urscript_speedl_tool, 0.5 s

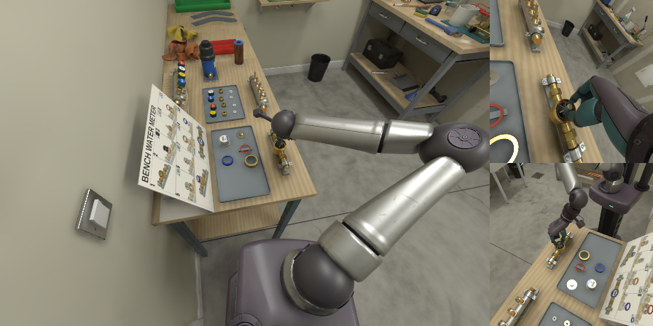R 146 604 526, -8 100 5, 54 0 84, 0, tips 15 37 124, 16 59 125, 7 45 63, -10 42 56, -22 41 51. Camera 688, 0 82 57, 100 0 0

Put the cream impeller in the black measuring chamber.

speedl(in_tool([-0.003, 0.001, 0.015, 0.00, 0.00, 0.00]), a=5)
rq_move(255)
set_thumb([0.003, 0.025, -0.010])
set_index([0.005, -0.028, -0.012])
set_middle([0.000, 0.000, 0.000])
set_ring([0.000, 0.000, 0.002])
set_little([-0.001, 0.000, 0.002])
